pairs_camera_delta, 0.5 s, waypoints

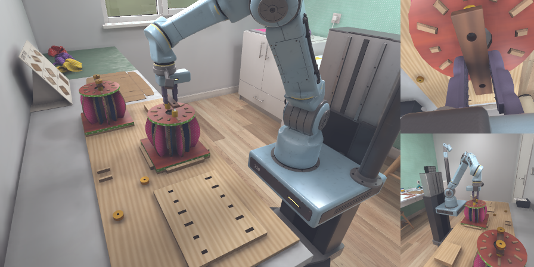R -107 -110 789, 1 85 53, 89 -24 38, 21. Base. Camera 540, 0 -85 -53

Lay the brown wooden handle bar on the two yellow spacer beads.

position x=+0 y=+12 z=+7 rotation rx=+0.0 ry=+0.0 rz=-0.1 grip=-5
